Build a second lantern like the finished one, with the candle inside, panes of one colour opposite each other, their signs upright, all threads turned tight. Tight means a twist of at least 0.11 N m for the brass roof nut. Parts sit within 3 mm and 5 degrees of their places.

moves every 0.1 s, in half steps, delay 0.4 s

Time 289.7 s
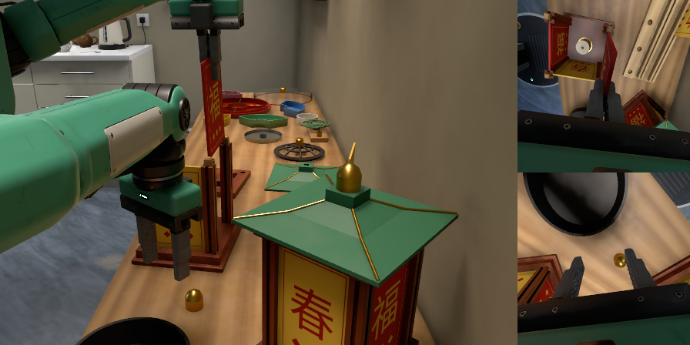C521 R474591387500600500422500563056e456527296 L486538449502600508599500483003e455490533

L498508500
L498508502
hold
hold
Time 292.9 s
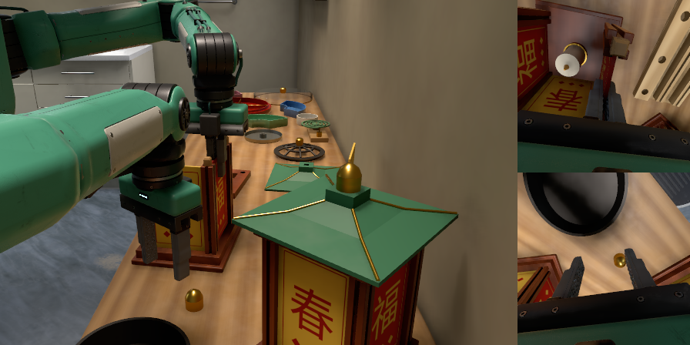C521 R474591387500600500422500563056e456527296 L486581451500600500598500482004e457514539

hold
L498498500
hold
hold
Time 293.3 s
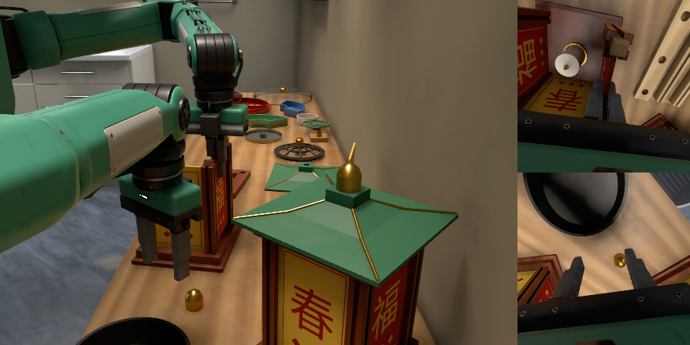C521 R474591387500600500422500563056e456527296 L486581451500600500598500482004e457514539

hold
L498498500500500500520
hold
hold
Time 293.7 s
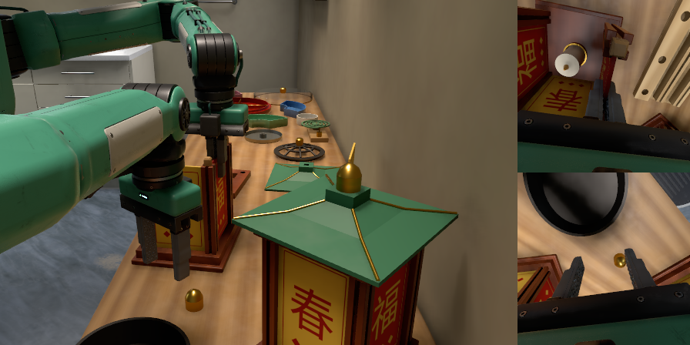C521 R474591387500600500422500563056e456527296 L486581451500600500598500482004e457514539

hold
L498488502
L498460502
L502430502
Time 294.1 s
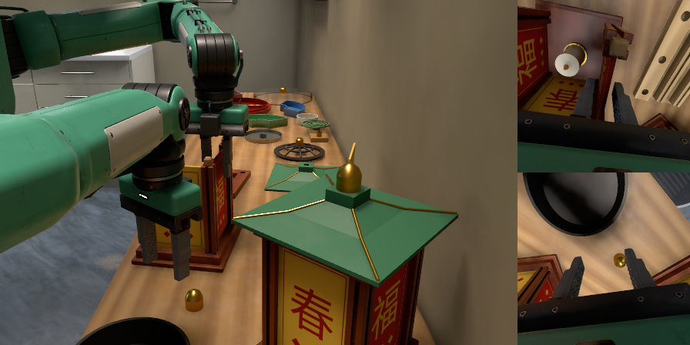C521 R474591387500600500422500563056e456527296 L486581451499600500598501482024e457514539

L513406506
L532402514500502500510e492458499
L560418525500504500500e494466497
L585446534500504498500e501484492
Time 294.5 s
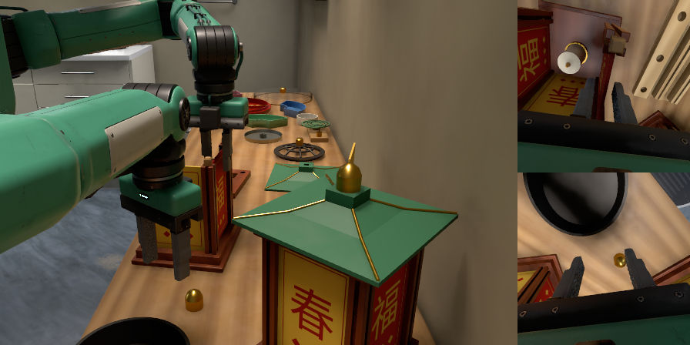C521 R474591387500600500422500563056e456527296 L487574451500600500598501482024e457511539

L600474541500504498500e508500489
L604498543500504498500e513508484
L606516544500506498500
L604526541498506498500
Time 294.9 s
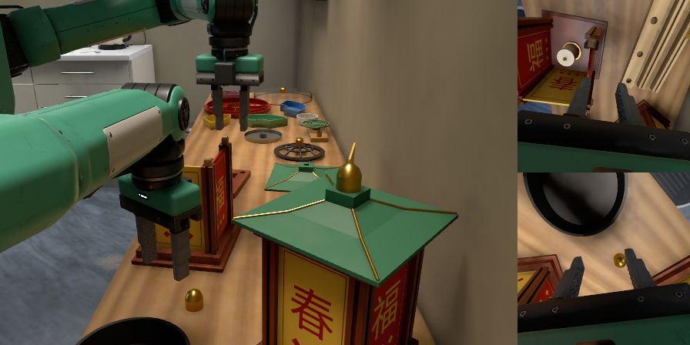C521 R474591387500600500422500563056e456527296 L499558456500600500598500480034e455504539

L602530541498504498500
L602530543501504496500e527522462
L604530543501504496500e531520453
L597532538501506496500e532520447
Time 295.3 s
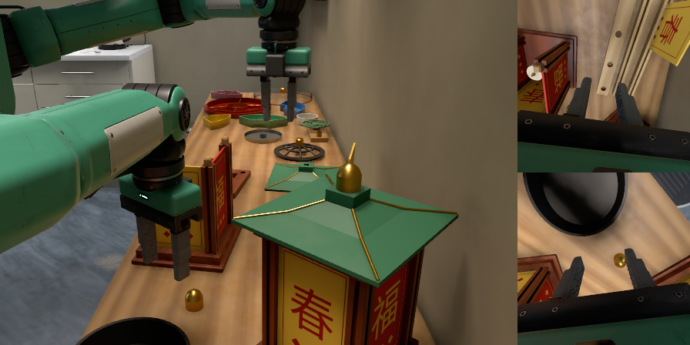C521 R474591387500600500422500563056e456527296 L521560465500600499597500477034e459507535

L581538533
L560542525
L530538514
L509530504
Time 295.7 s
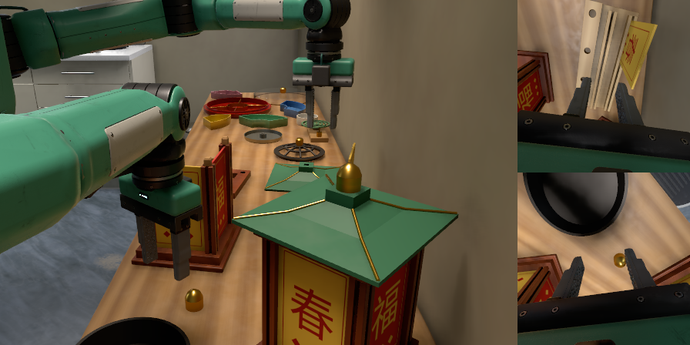C521 R474591387500600500422500563056e456527296 L542566473501600499596499474034e464511527

L498514500500502498500
hold
hold
hold
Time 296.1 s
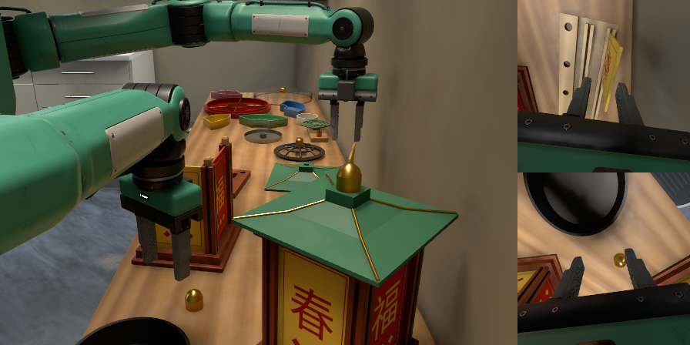C521 R474591387500600500422500563056e456527296 L550574477501600499596498473034e467516522

L503512492
L508526487
L508544489
L503554496
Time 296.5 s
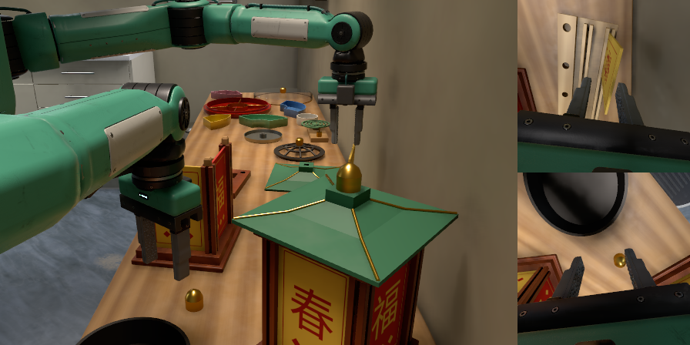C521 R474591387500600500422500563056e456527296 L550575476502600499596498472034e467516523

L498546500
L496530499500500498466
L498512500
L498506502
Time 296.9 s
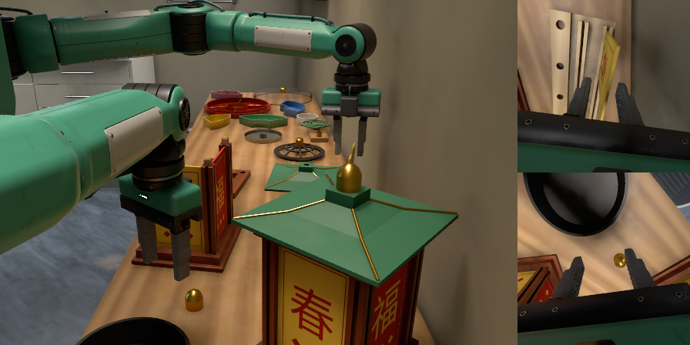C521 R474591387500600501422499563056e456527296 L552583475502600499596498472034e468521520

hold
hold
hold
hold
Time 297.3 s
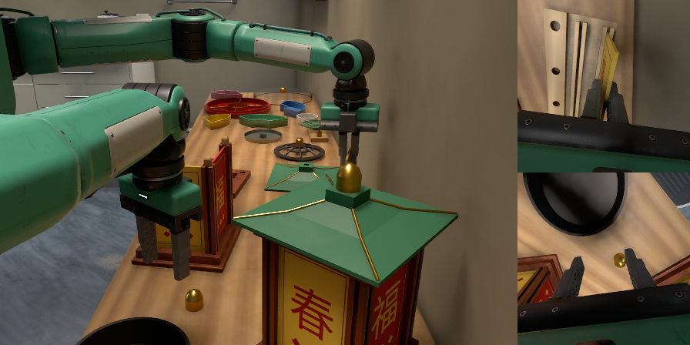C521 R474591387500600501422500563056e456527296 L552587475502600499596498472004e468523520

L498470500e501484496
L496438499500498500500e499466496
L482408501500490500500e495456507
L465398500498482500500e488452520
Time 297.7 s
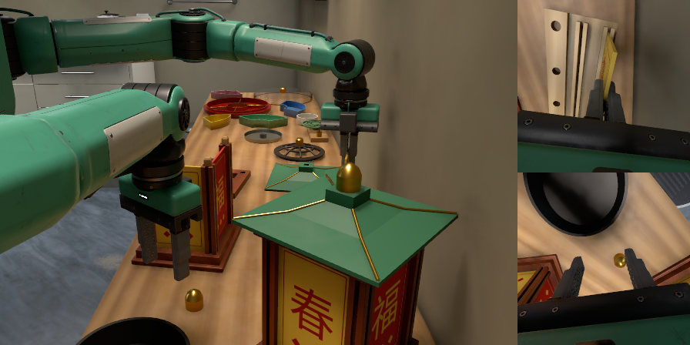C521 R474591387500600501422500563056e456527296 L552587475502600500596498472003e468523520

L447398502500472502500e478450533
L435402502500462502500e475450536
L424412502499456504500e470456541
L418416501499452504500
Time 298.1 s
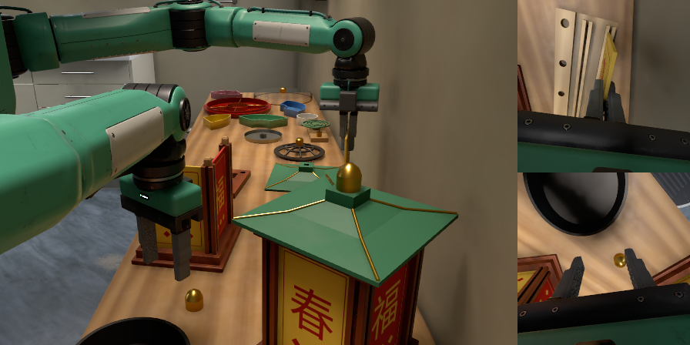C521 R474591387500600501422499563056e456527296 L549572475502600500598498478003e466514523

L408424502499446504500
L400432502501442504500
L394444503501438506500e460468543
L392452503501436506500e458470543
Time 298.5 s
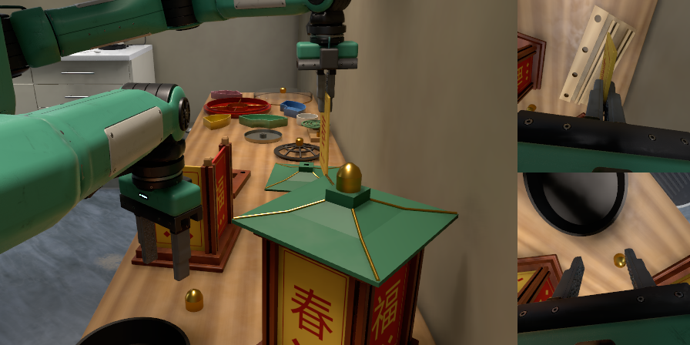C521 R474591387500600501422500563056e456526296 L535553475501600500600499508003e460504532

L390458502501434506500e456474543
L386460502501432504500e454476540
L386462502503432505500e452474538
L386460502503432507500e455476534
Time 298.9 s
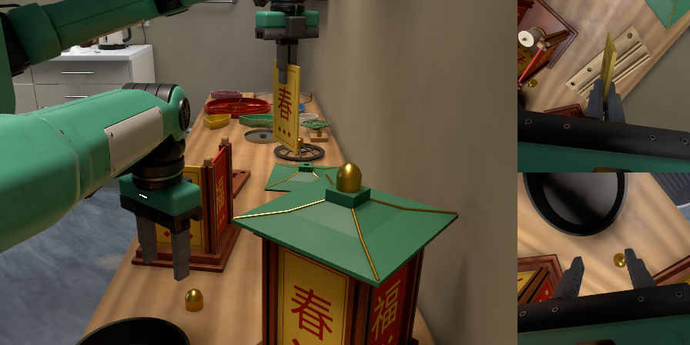C521 R474591387500600501422499563056e456526296 L514541476498600501587501549003e450497543

L390462502503434507500e456476531
L396466501503438505500e457478527
L414480501503450505500e463484522
L437496501501462504500
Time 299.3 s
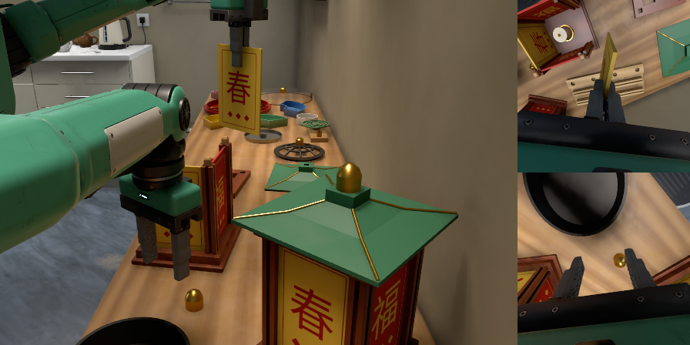C521 R474591388500600501422500563056e456526296 L491533476496600501554501584003e440492551

L465514500502478502500
L486524499
L496518497
hold
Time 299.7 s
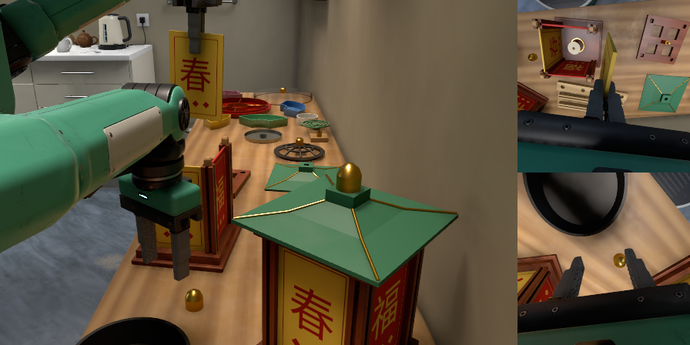C521 R474591387500600500422500563056e456527296 L474529477493600501521500598003e432488557

hold
hold
L508496481
L517496462
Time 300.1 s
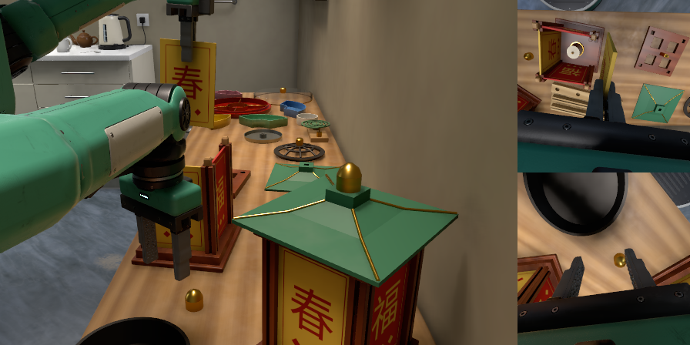C521 R474591388500600500422500563056e456527296 L472532477492600502517500599003e432490557

L522500457
L519506465
L508514479
L499520494
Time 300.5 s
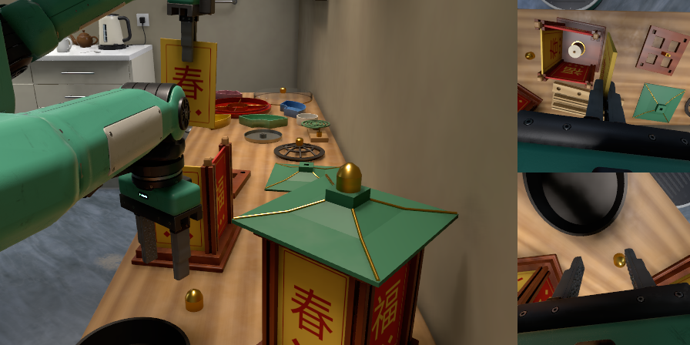C521 R474591388500600500422500563056e456527296 L474532474492600502517500599003e435489554

L496522499
L498522502
L500520500e502504500
L498516500
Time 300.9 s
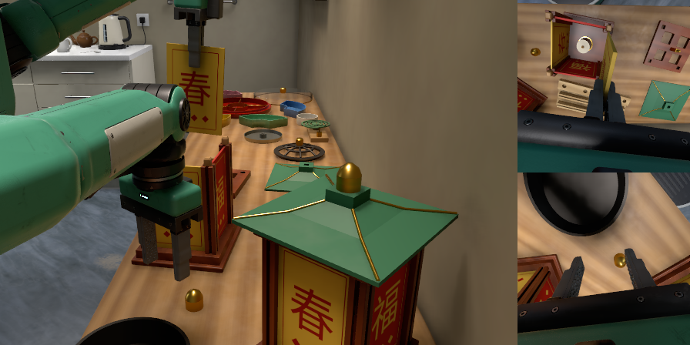C521 R474591387500600500422500563056e456527296 L477534469492600502517499599003e439488551

L498512500
L498510500
L498506500
hold
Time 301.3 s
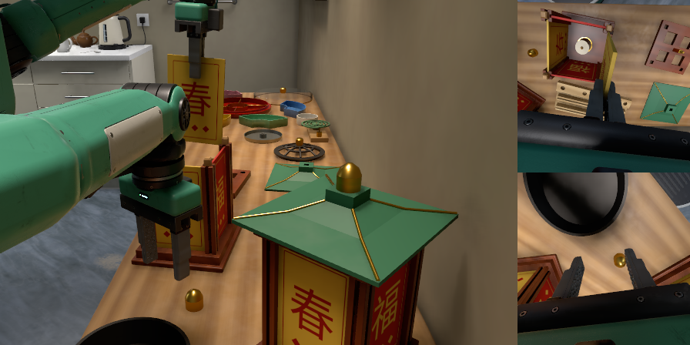C521 R474591388500600500422500563056e456527296 L477539469492600502517500599003e439490551

hold
hold
L491514502499500496500
L487532504498500491500
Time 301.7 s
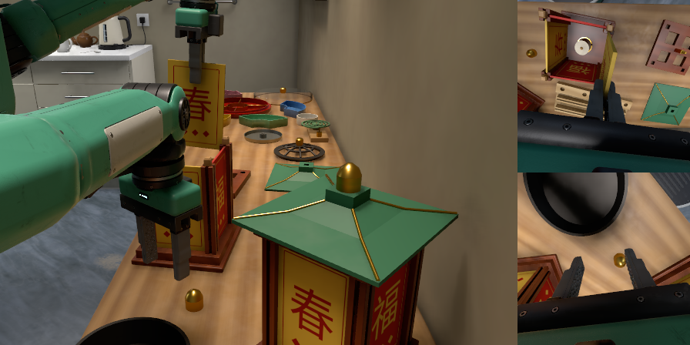C521 R474591388500600500422500563056e456527296 L477541469492600502517500599003e439490551

L485546503498500489500
L487550502498500489500
L492562501
L496572501e507526505
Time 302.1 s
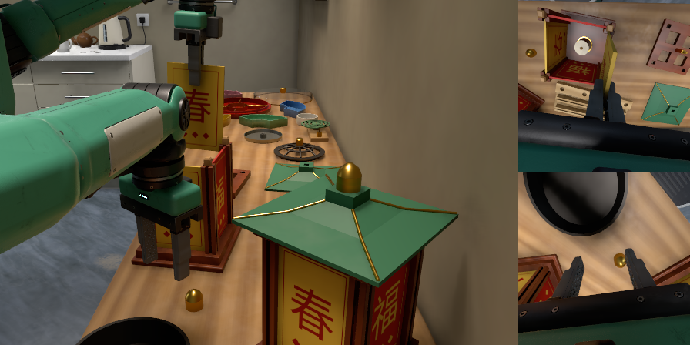C521 R474591387500600501422500563056e456527296 L476545469495600501517500599003e438492553

L498570500
L498562500
L498544500
L498526500
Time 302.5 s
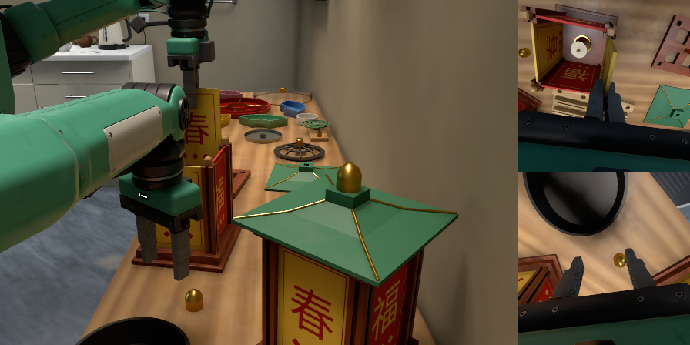C521 R474591388500600500422500563056e456527296 L474557470500600500517500599003e438498556

L498512500
hold
hold
hold
